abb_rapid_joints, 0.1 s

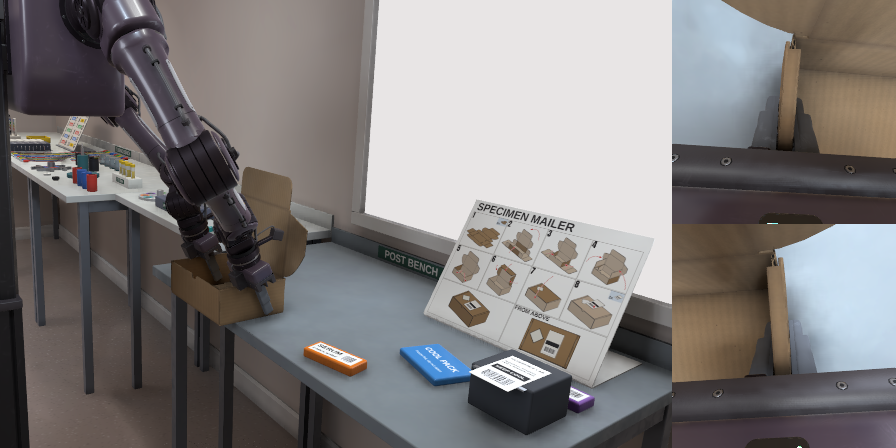R joints 14 40 -63 94 -12 -53 78, 416 -147 22, 41 1 -91, 2 -100 0, 9. L joints 48 33 -104 92 -26 -52 124, 417 94 30, 42 0 -91, 1 -100 0, 9. Torso joints 931. Base. Camera -266 -1240 505, 61 76 -22, 79 -61 6
T_ROB_R: MoveAbsJ [13.6,39.6,-63.0,93.9,-11.8,-52.7,77.7], vmax, fine, tool0;
T_ROB_R: g_MoveTo 9.2;
T_ROB_L: MoveAbsJ [48.2,32.6,-103.7,91.5,-26.1,-52.2,123.7], vmax, fine, tool0;
T_ROB_L: g_MoveTo 9.3;
Set_torso [930.9];
Set_base [0.0,0.0,0.0];

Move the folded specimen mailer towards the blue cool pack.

T_ROB_R: MoveAbsJ [14.0,39.9,-64.8,93.6,-8.9,-52.2,76.5], vmax, fine, tool0;
T_ROB_R: g_MoveTo 6.4;
T_ROB_L: MoveAbsJ [48.0,32.1,-104.2,90.4,-25.1,-51.8,123.3], vmax, fine, tool0;
T_ROB_L: g_MoveTo 8.7;
